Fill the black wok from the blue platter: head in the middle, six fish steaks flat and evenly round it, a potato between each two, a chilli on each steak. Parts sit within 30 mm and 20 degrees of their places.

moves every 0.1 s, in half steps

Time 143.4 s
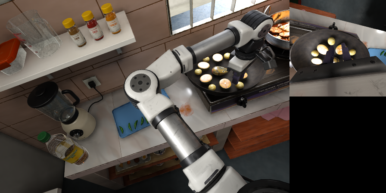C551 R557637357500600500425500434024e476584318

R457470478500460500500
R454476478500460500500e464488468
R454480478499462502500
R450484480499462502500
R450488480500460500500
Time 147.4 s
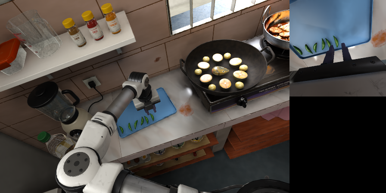C551 R464670354500600500596500528024e439589270

hold
R497514501502498501500
R494530501502494501500
R496542499
R498544499
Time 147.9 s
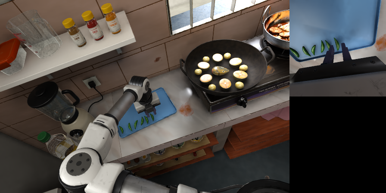C551 R463677354500600500595500531024e438592271

R500536500
R502522501
R500508500
hold
R500500500500500500485
R500500500
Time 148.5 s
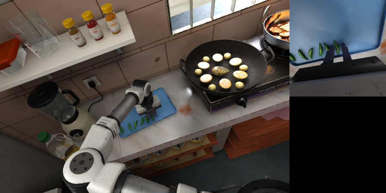C551 R464681354500600500595500531024e438594271

hold
hold
hold
hold
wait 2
R500486500
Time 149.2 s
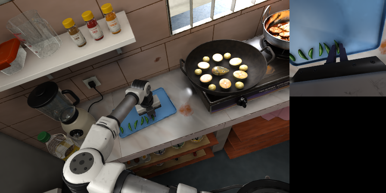C551 R464681354500600500595500531012e438594271

R503470499500502500500
R516448491500510500500
R532432481500518500500e500466483
R549420475500526500500
R561416474498530499500
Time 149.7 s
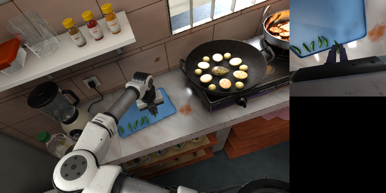C551 R470666351500600501598500519012e438587268

R569416482498532499500
R573418489500532500500
R576422499500534500500
R578426510498534499500
R582434522498534499500
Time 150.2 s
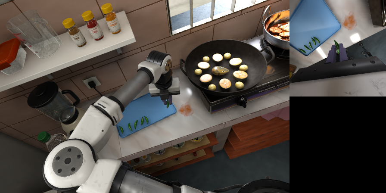C551 R489645349500600500599500489012e442576272

R585440535500534500500
R588450546500534500500
R587460553500534500500e540512586
R588472559500534500500e543534593
R588482563498532499500
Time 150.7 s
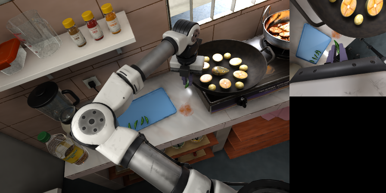C551 R513632361499600500591501458012e453576293

R589490564500532500500
R589496564501534498500
R589504564501534498500
R591510562500534500500
R593514559502534501500
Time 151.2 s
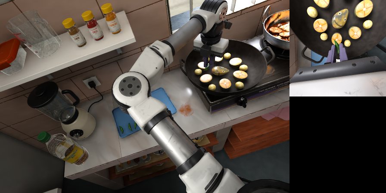C551 R537632378500600499574499433012e472579314

R594518557503532499500
R595522553503532499500
R592524549501532498500e592512546
R587526543501530498500
R575526535503526499500
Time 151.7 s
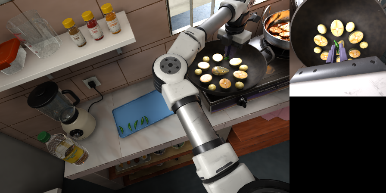C551 R562637391500600499551499414012e496583328

R555524523502518501500
R534518514500512500500
R515510506
hold
R499500502503500499500
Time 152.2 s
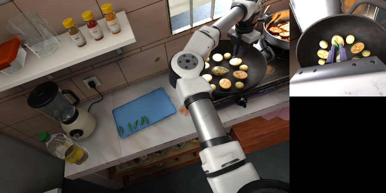C551 R570641394500600499542499409012e505586331

hold
hold
R500512500
R500526500
R500532500
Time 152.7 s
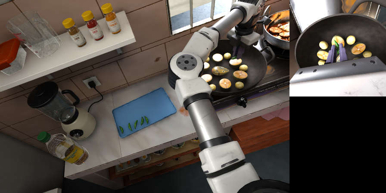C551 R570644394500600501542500409012e504587331

R500526500
R501518498
R500510500500500500510
R500504500
hold
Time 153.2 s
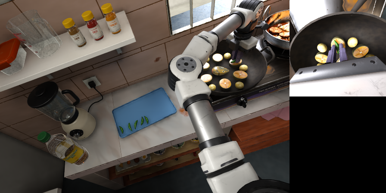C551 R570648394500600500542500409012e504589331

hold
hold
hold
R498488499
R492476494500498500500
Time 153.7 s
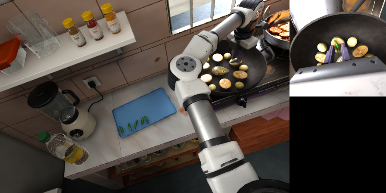C551 R570646394500600500542500409022e504589331

R469464478500492500500
R444462461498488499500
R424464448498484499500
R416468442499482502500
R413472440499482502500
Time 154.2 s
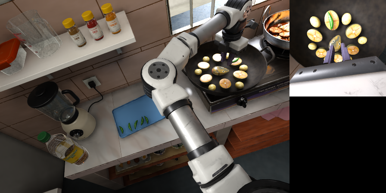C551 R553637382500600501554501416022e487582324

R411476439498482499500
R408482439498480499500
R407486441499480502500
R406490443499480502500
R405496444498480499500
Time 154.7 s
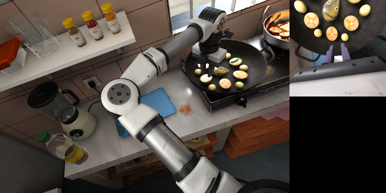C551 R528633367500600501568501426022e464576307

R404502446498482499500
R404508449497482501500
R403514450499482502500
R404520453500480500500
R403524457500480500500
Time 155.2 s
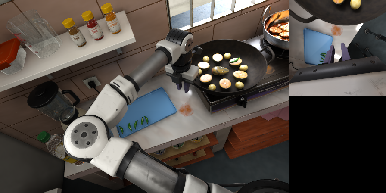C551 R502637354500600501580500439022e447577284

R404530460498482499500
R403538465497482501500
R404542470499480502500
R404546477500480500500
R405550483500482500500
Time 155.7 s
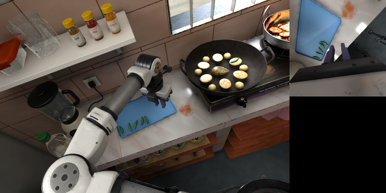C551 R477648346501600500589499454022e439582265

R407556487500482500500
R408556492501482503500
R407558497501482503500
R408558502500484500500
R416554505500486500500
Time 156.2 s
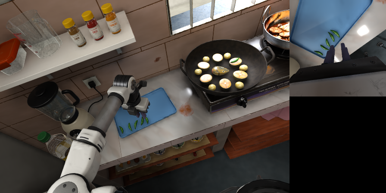C551 R452663345500600500595499469022e435591257

R429546507500486500500
R449536506502490501500
R468526504502494501500
R483514503
R494504501499498502500
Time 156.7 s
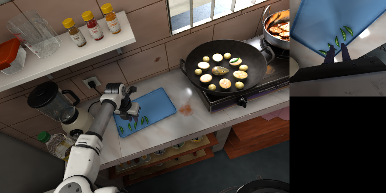C551 R442670346500600500597500475022e435596257

hold
R502498501500500500500
R501502503
R498514506e499516504
R497530508
R498542506
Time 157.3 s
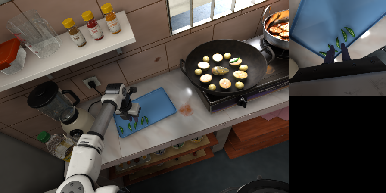C551 R442673347500600500597500476022e435598258

R499544502
R500534500
R500520500
R500508500
hold
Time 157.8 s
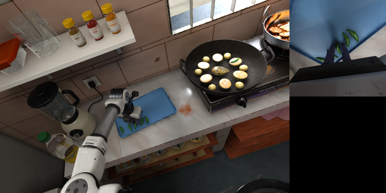C551 R441680348500600500597500476022e435602259

hold
R498500499500500500487
hold
R500500500
hold
hold
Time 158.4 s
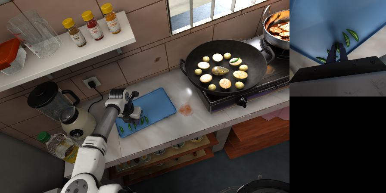C551 R441681348500600500597500476012e435602259

hold
hold
hold
R500486500
R503470499500502500500
R512454496500512500500
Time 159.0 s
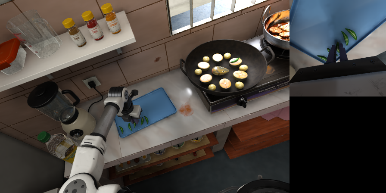C551 R442676348500600500597500474011e435601259

R526448494500526500500
R540450491500534500500
R549452492500538500500
R553456493500540500500
R555456494500540500500
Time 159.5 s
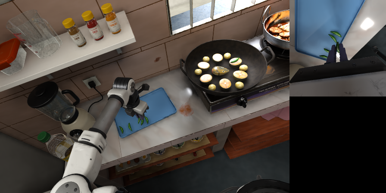C551 R454664345499600500583501444011e435593257

R557458495500540500500
R558458496499540497500
R560460498498540499500
R559460499500538500500
R562460502500538500500
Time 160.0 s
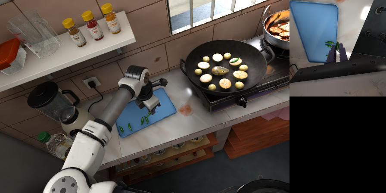C551 R469652345499600500558501418011e436588260

R561462503498540499500
R563464507498540499500
R562464509500540500500
R564464510501540498500
R564466513501538498500
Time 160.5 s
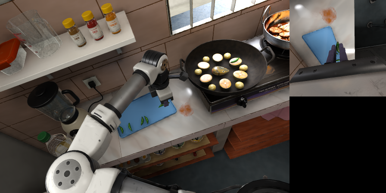C551 R486643347500600500524500403011e439583268

R565468515500538500500
R565468518500540500500
R565468523500540500500
R562470526500538500500
R563472529498538499500
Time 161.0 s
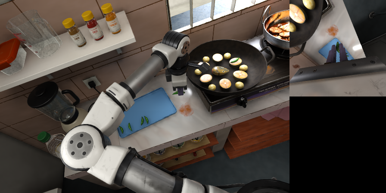C551 R503634352500600500488500401011e445580281

R562474530498540499500
R561474535500540500500
R560476539501540498500
R558478543501538498500
R557482544500538500500
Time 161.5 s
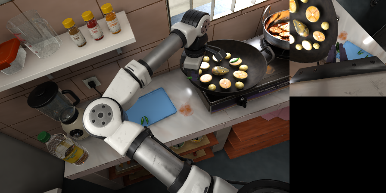C551 R520628362500600500453500412011e454579297

R555484547502540501500
R552486551502540501500
R549488553500538500500
R547492555500538500500
R545496558501540498500
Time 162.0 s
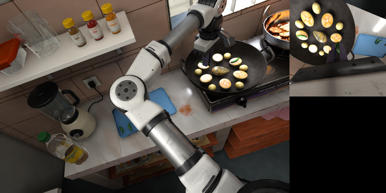C551 R533625376500600500425500434011e468580311

R544500559501540498500
R541504560500540500500
R540508559502540501500
R537514559502538501500
R534522557503538499500
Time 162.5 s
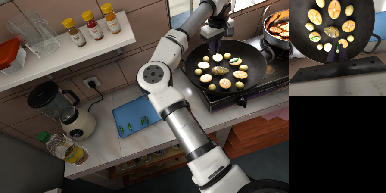C551 R544627392500600500406500465011e484583323

R533530554501540498500
R531536550500540500500
R530544545502540501500
R528548536503538499500
R522544525501532498500
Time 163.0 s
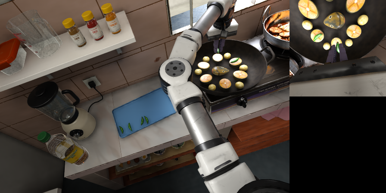C551 R552638403500600500400500501011e498589330

R514534515500524500500
R507520507502512501500
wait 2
R500500500500500500500
R500500500
R500502500
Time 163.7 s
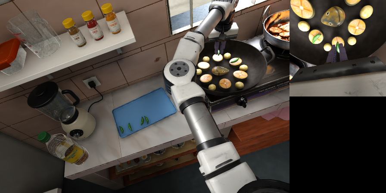C551 R553641404500600500400500509011e501592331

R500512500
R500524500
R498530499
R498526499
R500518500
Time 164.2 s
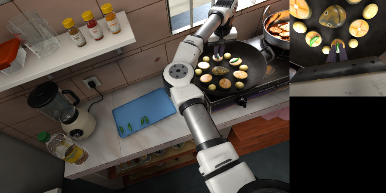C551 R553647404500600500400500509011e500594331

R500510500500500500511
hold
hold
hold
hold
hold
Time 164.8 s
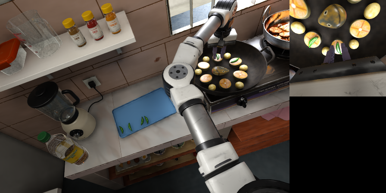C551 R553648404500600500400500509022e500595331

R498488499
R496474492500500500504
R482458470500496500500
R466450447500494500500
R451452427500492500500
